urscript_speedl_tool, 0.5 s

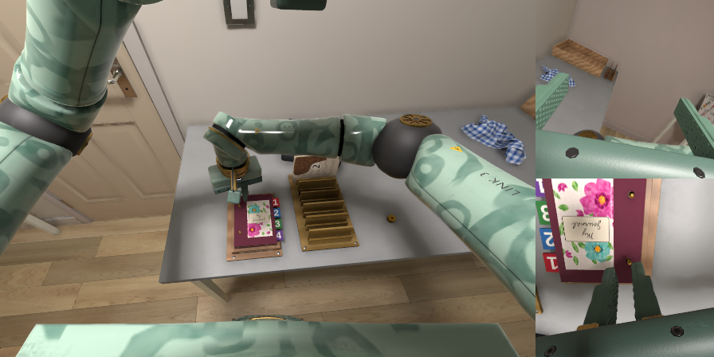R -73 483 291, -1 100 -2, -94 -2 -33, 16. L 117 19 225, 99 7 15, 17 -23 -96, 110. Base. Head 0 54. Camera 594, 0 81 59, 100 0 0

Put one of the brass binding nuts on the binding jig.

speedl(in_tool([0.100, -0.186, -0.065, -0.05, 0.04, 0.37]), a=5) # right
rq_move(139) # right
speedl(in_tool([0.000, 0.000, 0.000, 0.00, 0.00, 0.00]), a=5) # left
rq_move(0) # left
set_base([0.000, 0.000, 0.000])
set_head([0.00, 0.00])
